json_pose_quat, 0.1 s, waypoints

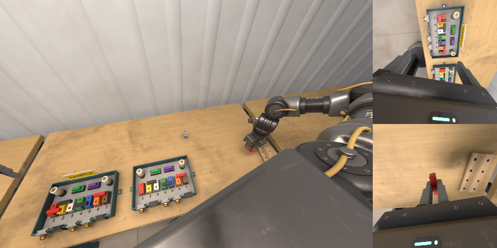R 289 -532 118, 0 -1 -100, -10 -100 1, 13. L 430 370 373, 0 0 -100, 84 -54 0, 110. Base. Head -28 49. Camera 119 -38 756, 58 -31 -75, -48 -88 0
{"right": {"position": [0.289, -0.532, 0.118], "rotation": [0.003, 0.999, -0.049, 0.001], "gripper": 0.013}, "left": {"position": [0.430, 0.370, 0.373], "rotation": [0.001, -0.878, -0.479, 0.000], "gripper": 0.110}, "base": [0.000, 0.000, 0.000], "head": [-0.497, 0.851]}

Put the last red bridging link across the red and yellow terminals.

{"right": {"position": [0.302, -0.448, 0.118], "rotation": [0.001, 0.999, 0.049, 0.001], "gripper": 0.000}, "left": {"position": [0.430, 0.371, 0.373], "rotation": [0.002, -0.878, -0.479, -0.002]}, "head": [-0.493, 0.852]}
